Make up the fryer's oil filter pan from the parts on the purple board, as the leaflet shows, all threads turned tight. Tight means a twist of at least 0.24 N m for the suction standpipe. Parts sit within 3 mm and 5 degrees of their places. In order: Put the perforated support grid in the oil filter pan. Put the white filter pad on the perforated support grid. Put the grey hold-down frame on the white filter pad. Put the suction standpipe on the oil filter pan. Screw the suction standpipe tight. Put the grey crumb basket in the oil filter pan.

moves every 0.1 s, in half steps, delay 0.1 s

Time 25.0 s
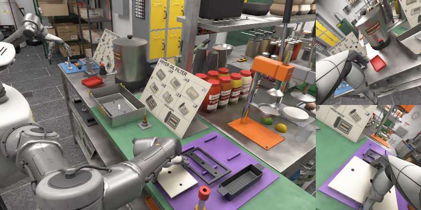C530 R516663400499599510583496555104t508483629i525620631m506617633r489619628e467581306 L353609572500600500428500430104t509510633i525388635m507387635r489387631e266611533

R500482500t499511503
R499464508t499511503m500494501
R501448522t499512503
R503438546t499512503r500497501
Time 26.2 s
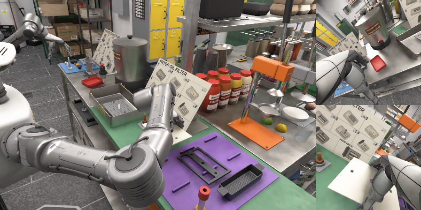C530 R511639440498599510583496555104t508481629i525619632m506617634r489619628e492589330 L353609572500600500428500430104t509510633i525388635m507387635r489387631e266611533

R438496590t498512503
R432500588t498512503
R429502585t498512503
R427502584t498512503
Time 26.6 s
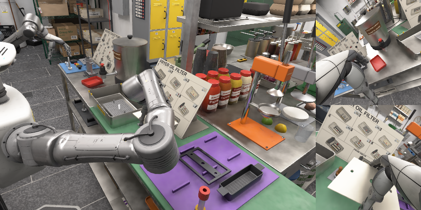C530 R497639460498599510583496555104t508481629i525620632m506617634r489619628e502590353 L353609572500600500428500430104t509510633i525388635m507387635r489387631e266611533

R426502582t498512503
R424504581t498512503
R424504581t498512503
R425506579t498512503e486496621
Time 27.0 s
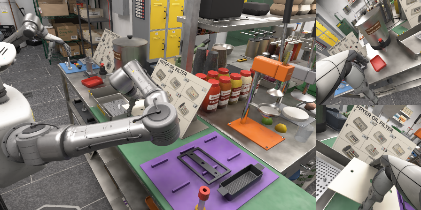C530 R482640478499600510583496555104t508481629i525620632m506617634r489619628e505591379 L353610572500600500428500430104t509510633i525388635m507387635r489387631e266611533

R424508577t498512503
R424512577t498512502
R425514577t498512502
R426518575502498501500t498511502r501495502
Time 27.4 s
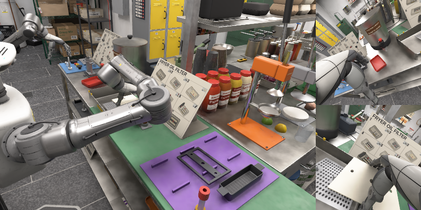C530 R466642495499600509583496555104t508482629i525620632m506617634r489619628e501590405 L353610572500600500428500430104t509510633i525388635m507387635r489387631e266611533

R427518574t498510502
R436520564t498510502i499488504
R451514548t498510502r500493502
R472508526t498510502
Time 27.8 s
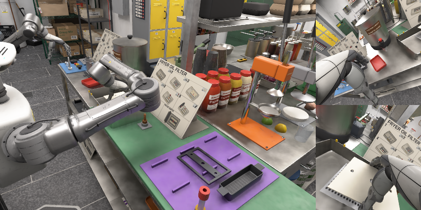C530 R451647511498600509583496556104t508483629i525620631m507618634r489619628e492592426 L353610572500600500428500430104t509510633i525388635m507387635r489387631e266611533

R488502509t498510502i499487504
Rt498510502
Rt498510502
Rt498510502i499488504m500494500
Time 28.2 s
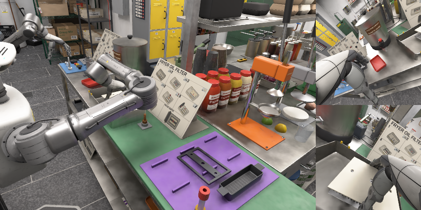C530 R449647513498599510583496556104t508483629i525620631m507618634r489619628e489593431 L353609572500600500428500430104t509510633i525388635m507387635r489387631e266611533

Rt498510502
Rt498510502
Rt497510502
Rt497510502
R502498494t497510502
Rt497510502
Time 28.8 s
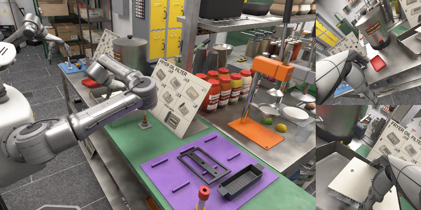C530 R449647513498599510583496556104t508483629i525620631m506617633r489619628e489593431 L353610572500600500428500430104t509510633i525388635m507387635r489387631e266611533

Rt497510502
Rt497510502
Rt497510502
R499500497t497510502
R501516498505502504500t497510502
R501534498511504506500t497510502
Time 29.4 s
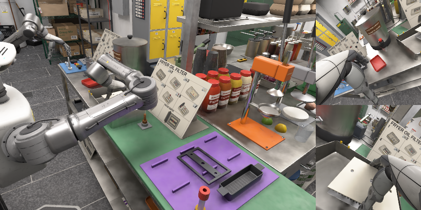C530 R449647513498599510583496556104t508483629i525620631m506617633r489619628e489593431 L353610572500600500428500430104t509510633i525388635m507387635r489387631e266611533

R501538498t497510502
R501532498504500501500t497510502
R499528497t497510502m500495501
R499528497t497510502
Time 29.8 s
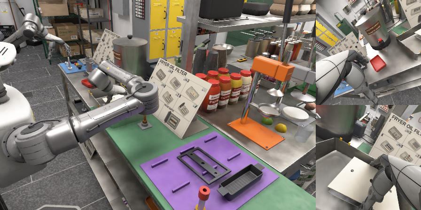C530 R449655514496599515584495554104t508483629i525620631m506617633r489619628e491598430 L353610572500600500428500430104t509510633i525388635m507387635r489387631e266611533

R499528497t497510502
R501526496t497510502
R501516496t497510502m500494501
Rt497510502
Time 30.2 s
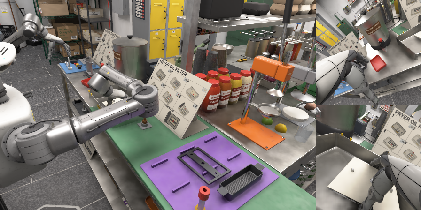C530 R449661514496599515584495554104t508482629i525620631m507619633r489619628e491601430 L353610572500600500428500430104t509510633i525388635m507387635r489387631e266611533

Rt497510502
Rt497510502
Rt498507502i499491503m500495501r500495502
Rt499503501i500497501m500498501r500498501
Rt500500499i500501500m500501500r500501500
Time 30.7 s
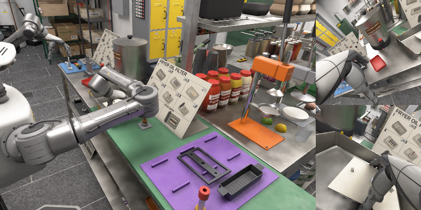C530 R449661514496599515584495555104t508482629i525620632m507619633r489619628e491602431 L353610572500600500428500430104t509510633i525388635m507387635r489387631e266611533

Rt500500499m500501499r500501499
Rt500499499i500500499m500501499r500501499
Ri500500499m500501499r500501499
Rt500497499i500503497m500503498r500503498
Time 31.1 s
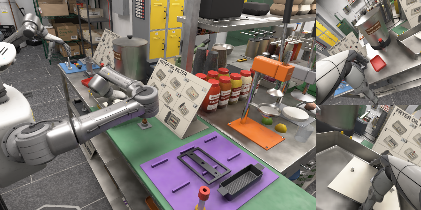C530 R449662514496599515584495554104t508480627i525622631m507621632r489621627e491602431 L353610572500600500428500430104t509510633i525388635m507387635r489387631e266611533

Rt499493498i500508494m500507495r500506495
Ri499505496m500505496
Rt500497499i499502498
R499494497t500502500
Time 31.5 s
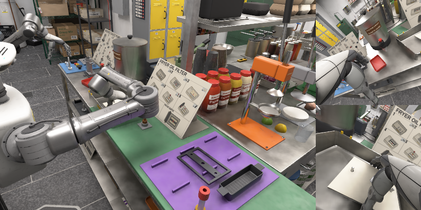C530 R449662514496599515584495554104t507474625i525628626m507626627r489626623e491602431 L353610572500600500428500430104t509510633i525388635m507387635r489387631e266611533

R502474494i500499501
R507450488i500499500m500500499
R520432469498500499500
R536426447t500498500
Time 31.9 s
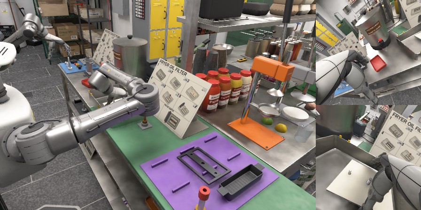C530 R450655512496599515584495554104t507478626i525626626m507626627r489627622e492599429 L353610572500600500428500430104t509510633i525388635m507387635r489387631e266611533

R551436429496500499500
R563450421
R572468419496500499500
R576480419494500498500
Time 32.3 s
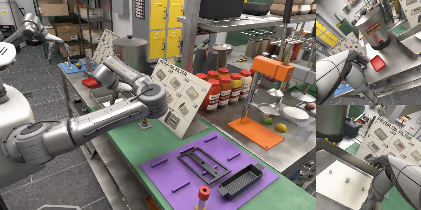C530 R462643497497599514584495554104t507476626i525626626m507626626r489627622e498591413 L353609572500600500428500430104t509510633i525388635m507387635r489387631e266611533

R578490420494500498500
R579496418
R580502418496500499500
R582506421
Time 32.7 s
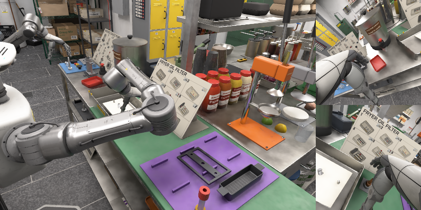C530 R478641480498599511584496555104t507476626i525626626m507626626r489627622e504590390 L353610572500600500428500430104t509510633i525388635m507387635r489387631e266611533

R579510422496500499500
R582512421495500496500
R581512423
R581514423496502499500
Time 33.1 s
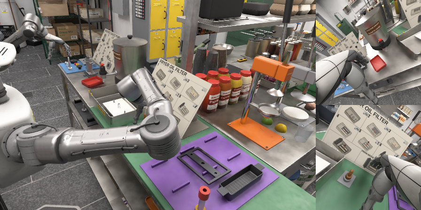C530 R495644464500600508583496555104t507476626i525626626m507626626r489627622e505591366 L353610572500600500428500430104t509510633i525388635m507387635r489387631e266611533

R581516423496502499500
R581516423497500497500
R580514425497500497500
R580512425
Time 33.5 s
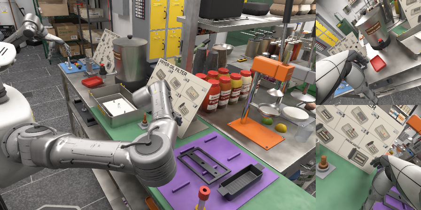C530 R513647448501600506583496555104t507476626i525626626m507626626r489627622e500593346 L353609572500600500428500430104t509510633i525388635m507387635r489387631e266611533

R580514425496500499500
R581514423
R579512422497502497500
R579512422
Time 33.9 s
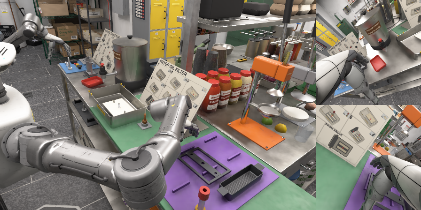C530 R530650432502600503583497555104t507476626i525626626m507626626r489627622e493592331 L353609572500600500428500430104t509510633i525388635m507387635r489387631e266611533

R578512424497500497500
R574510429
R559508443499500497500
R541506457499502497500
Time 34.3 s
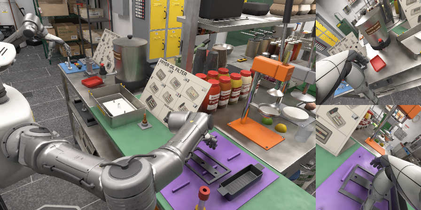C530 R546653416503600501583497556104t507476626i525626626m507626626r489627622e488592323 L353609572500600500428500430104t509510633i525388635m507387635r489387631e266611533

R520502475
hold
R498498499
hold
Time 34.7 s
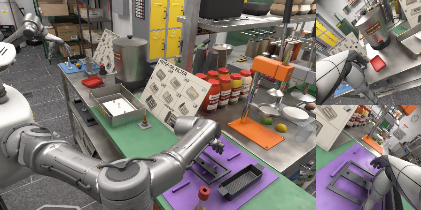C530 R550654412504600501583496555104t507476626i525626626m507626626r489627622e487591322 L353609572500600500428500430104t509510633i525388635m507387635r489387631e266611533

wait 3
R497498501
R497498503
hold
hold
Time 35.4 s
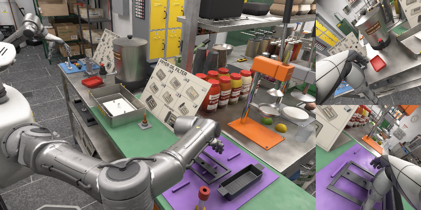C530 R550654413504600501583496555104t507476626i525626626m507626626r489627622e487592322 L353609572500600500428500430104t509510633i525388635m507387635r489387631e266611533

hold
R499516502
R499532504
R499536504
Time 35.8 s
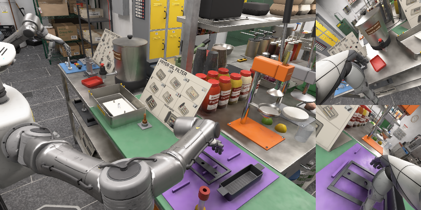C530 R550656413504600501583496555104t507476626i525626626m507626626r489627622e487592322 L353609572500600500428500430104t509510633i525388635m507387635r489387631e266611533

R499530502
R500526500500498500500
R498524499e505500508
R498514499
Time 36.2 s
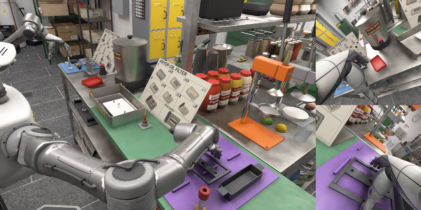C530 R550663414504600500583496556104t507476626i525626626m507626626r489627622e489594323 L353609572500600500428500430104t509510633i525388635m507387635r489387631e266611533

R498502499
hold
Rt500503500i500498502m500498502r500498502
Rt501504501i500496503m500496503r500496503
Rt501504501i500496503m500496503
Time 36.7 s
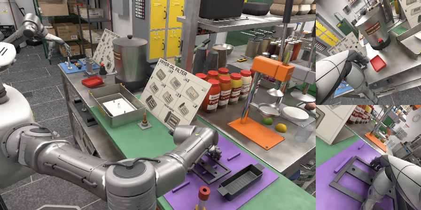C530 R550664414504600501583496556104t507476626i525626626m507626627r489627623e489593324 L353609572500600500428500430104t509510633i525388635m507387635r489387631e266611533

Rt501505502i500495503m500495503r499495503
Ri500495503m500496503r499496503
Rt500504502i501500500m500495503r500496503
Rt500504502i500501499m500501499r500501500
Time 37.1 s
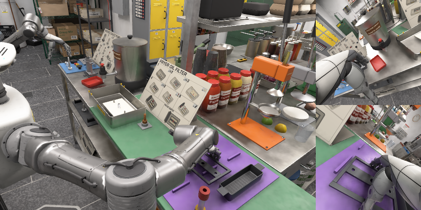C530 R550664414504600501583496556104t508481628i525622630m507621631r488621627e489593324 L353609572500600500428500430104t509510633i525388635m507387635r489387631e266611533

Rt500503501i500496502m500499500r500499500
Rt500512503i500491503m500496500r500497501
Rt499519504i499486505m500491502r500495501
Rt499521505
R499502497t499522505i499488504m500492502
Rt499522505r500498501
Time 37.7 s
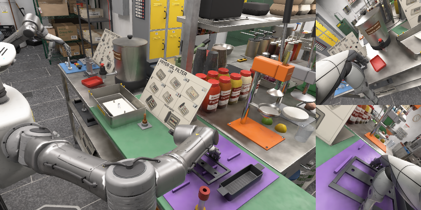C530 R550664414504600500583496556104t508483629i525620630m507619631r489620627e489593324 L353609572500600500428500430104t509510633i525388635m507387635r489387631e266611533

Rt499522505
Rt499522504
R499496497t499521504r500497501
R501482498t499521504r500496501
R497462501t499520504i500487504
R492436505t499520504
R476420519t499520504
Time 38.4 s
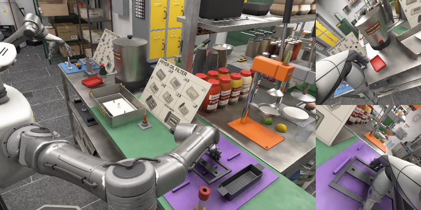C530 R551661414504600500583497556104t508484629i525620630m507620632r489620627e488593323 L353609572500600500428500430104t509510633i525388635m507387635r489387631e266611533

R456416539t499520504
R439428557502500501500t499520504
R429442566t499520504
R426456571501500503500t499520504
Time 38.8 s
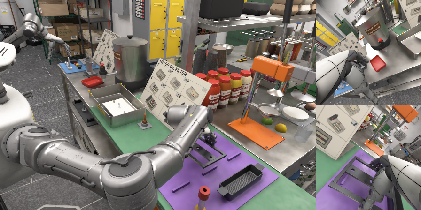C530 R543646421504600501583496555104t508484629i525620630m507620632r489620627e489590325 L353609572500600500428500430104t509510633i525388635m507387635r489387631e266611533

R422464574502500501500t499520504
R420474575502498501500t499520504
R418480575501498503500t499520504i499488504
R419488573501498503500t499520504e532498571
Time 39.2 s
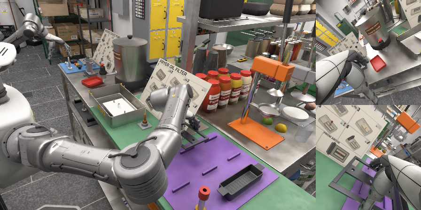C530 R527639437503600503583496555104t508484629i525620630m507620632r489620627e494590334 L353609572500600500428500430104t509510633i525388635m507387635r489387631e266611533

R420492575t499520504e532498577
R420494575502500501500t499520504e530500587
R420498575503500503500t499520504e527502590
R420500573t498520504e523502595
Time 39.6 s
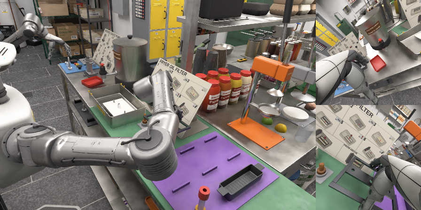C530 R510638453502600504583496556104t508484629i525620630m507620632r489620627e501590350 L353609572500600500428500430104t509510633i525388635m507387635r489387631e266611533

R420502573502498501500t498520504m499491502e518502604
R419500573502498501500t498520504e513502607
R419498573502498501500t498520504e506498608
R419498573502498501500t498520504e499496610
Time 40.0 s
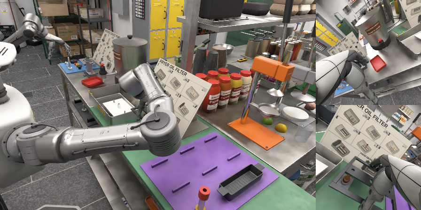C530 R493640470500600506583496556104t508483629i525620630m507620632r488620627e505590371 L353610572500600500428500430104t509510633i525388635m507387635r489387631e266611533

R420500573502498501500t498520504e492500610
R420500573504498501500t498520504m500492501e483500611
R421502572t498520504
R421504572504500501500t498520504
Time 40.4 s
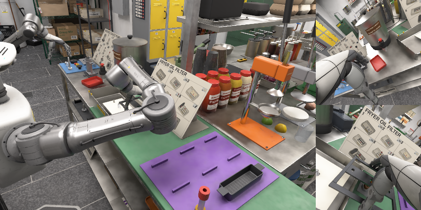C530 R476641486499600507582496557104t508483629i525620630m507620632r488620627e503590395 L353610572500600500428500430104t509510633i525388635m507387635r489387631e266611533

R421508572t498520504
R422508570501498503500t498520504
R424508568501498503500t498520504
R435508557504500501500t498520504i500489504
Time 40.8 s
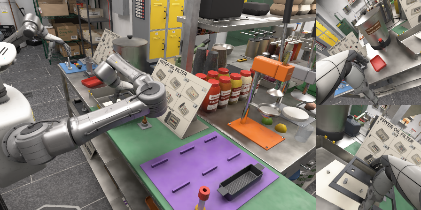C530 R459643503498600508582497557104t508483629i525620630m507620632r488620627e496591417 L353610572500600500428500430104t509510633i525388635m507387635r489387631e266611533

R450506544t498520504r501495502
R470502523t498520504
R487496506t498520504
Rt498520504i499489503r500494502
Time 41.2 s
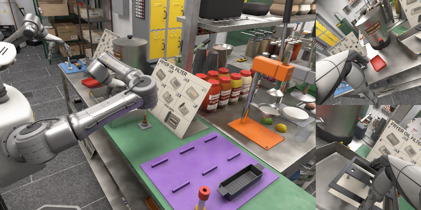C530 R448646513497600509582497557104t508483629i525620631m507620632r489620628e489592431 L353610572500600500428500430104t509510633i525388635m507387635r489387631e266611533

Rt498520504
R501494498t498520504
Rt498520504
Rt498520504
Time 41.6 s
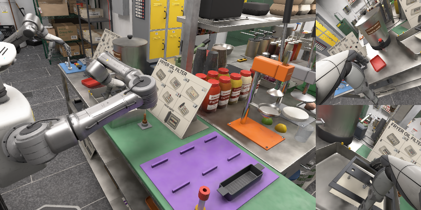C530 R448645513497599510582497557104t508483629i525620630m507619632r489619628e489592431 L353610572500600500428500430104t509510633i525388635m507387635r489387631e266611533

Rt498520504
Rt497520504
R503494492t497520503
Rt497521503
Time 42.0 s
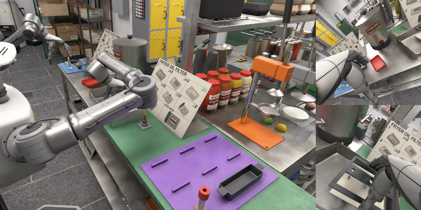C530 R448645513497599510582497557104t508483629i525620630m507619632r489619628e489592431 L353610572500600500428500430104t509510633i525388635m507387635r489387631e266611533

Rt497520503
Rt497520503m500491501
Rt497519503r500493502
R499496497t497519503
R499512497499500497500t497519503
R500528500495500496500t497519503
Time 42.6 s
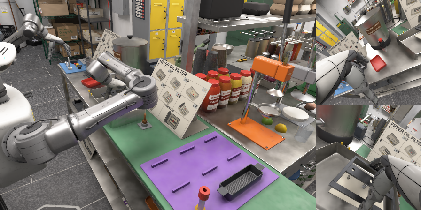C530 R448646513497599510582497557104t508484629i525621630m507620632r488620628e489592430 L353610572500600500428500430104t509510633i525388635m507387635r489387631e266611533

R500534500t497519503
R499528497496502499500t497519503
R499524496t497519503
R499520496t497519503
